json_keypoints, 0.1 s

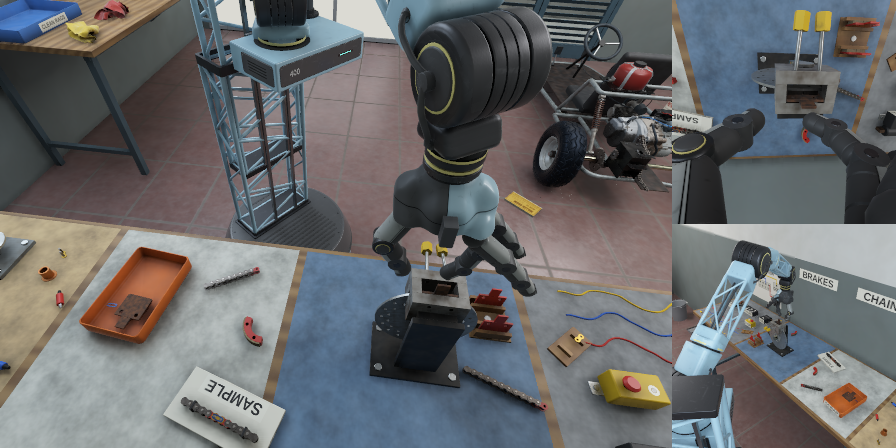R 798 -362 280, 6 5 -100, 81 58 8, 40, tips 0 -33 176, 30 125 157, 0 31 178, -30 125 157. Camera 891 -667 676, -45 51 -74, 72 69 3
{"arm": {"points": [790.0, -368.3, 400.0, 773.3, -379.9, 278.0, 822.0, -345.0, 282.8], "thumb": [0.0, -32.7, 175.6], "index": [30.3, 124.6, 156.7], "middle": [0.0, 30.7, 177.7], "ring": [-30.3, 124.5, 156.7]}}

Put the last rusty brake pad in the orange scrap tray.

{"arm": {"points": [814.1, -349.1, 394.8, 797.8, -361.0, 272.7, 846.7, -325.6, 277.7], "thumb": [0.0, -33.0, 175.7], "index": [30.3, 124.0, 157.5], "middle": [0.0, 30.8, 177.7], "ring": [-30.3, 123.9, 157.5]}}
